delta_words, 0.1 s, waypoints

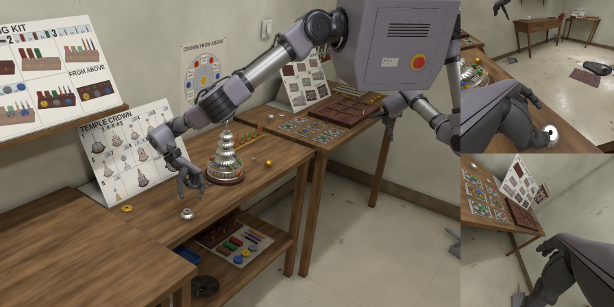R 687 700 1661, 34 92 20, 10 -25 96, 96, tips 15 -12 123, 26 105 124, 5 106 125, -16 106 122, -40 102 103. L -95 816 1279, 5 84 -54, -91 -18 -36, 28, tips 15 -17 124, 23 -76 126, 5 -44 74, -11 -40 66, -27 -38 59. Base. Camera 888, 2 45 89, 100 -5 0

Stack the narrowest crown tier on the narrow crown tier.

R right 0 tipleft 1t500500500 L left 9 down 7 near 24 tipaway 3 cw 7 tipright 5 close 1t500500500i500501500m500500500r500500500l500500499 B500500500
